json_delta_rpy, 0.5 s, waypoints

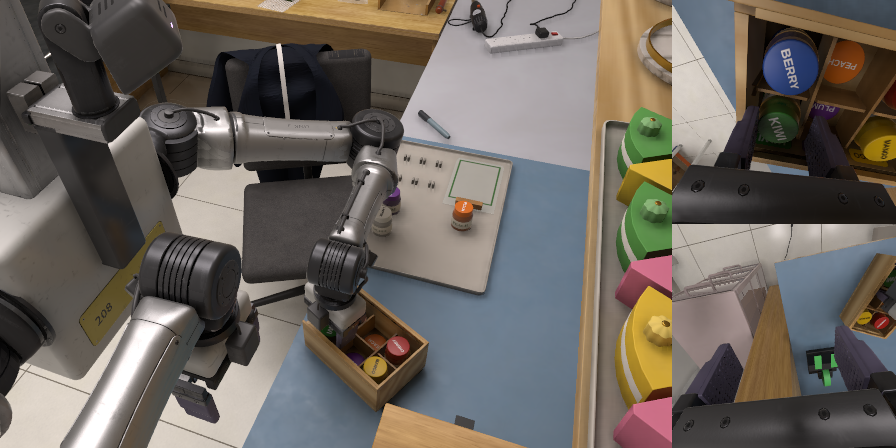R 340 -131 303, 0 0 -100, 0 100 0, 94. L 380 114 68, -6 2 -100, 89 -45 -7, 49. Camera 592 -395 877, -26 66 -71, 94 34 -3

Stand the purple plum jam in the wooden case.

{"right": {"position": {"x": 0.0, "y": 0.1, "z": 0.3}}, "left": {"position": {"x": -0.4, "y": 38.3, "z": 50.0}, "rotation": {"roll": 0.5, "pitch": -0.1, "yaw": 0.0}}}
